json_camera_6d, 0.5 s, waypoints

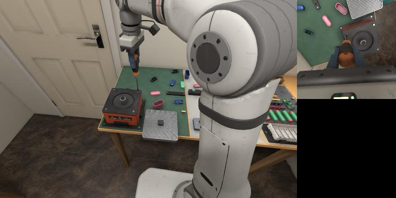R -57 -152 558, 1 67 74, -35 70 -62, 31. Base. Head 8 48. Camera 580, 0 -67 -74
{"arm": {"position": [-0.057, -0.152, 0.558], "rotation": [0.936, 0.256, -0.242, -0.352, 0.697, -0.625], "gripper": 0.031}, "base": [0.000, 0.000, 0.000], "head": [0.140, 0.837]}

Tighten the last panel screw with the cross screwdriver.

{"arm": {"position": [-0.054, -0.151, 0.562], "rotation": [0.036, 0.744, -0.668, -0.999, 0.028, -0.022], "gripper": 0.022}, "base": [0.000, 0.000, 0.000], "head": [0.140, 0.838]}
